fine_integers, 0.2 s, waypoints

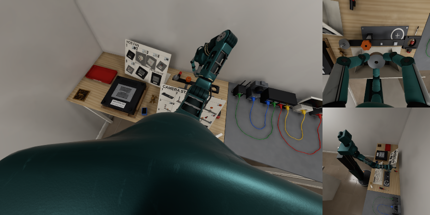R 611 -139 1154, -3 -2 -100, -63 -78 3, 37, tips 0 -27 152, 24 14 152, -23 14 153. Base. Camera 89 9 1691, 40 7 -91, 17 -99 0
61117,-13890,115405,29362,-10412,-353,3734,0,-2665,15224,2354,1359,15234,-2345,1354,15281,0,0,0

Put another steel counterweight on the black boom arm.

62736,-7631,114695,29604,-10207,-180,2236,0,-1597,14840,956,560,14634,-866,466,14669,-1,0,1
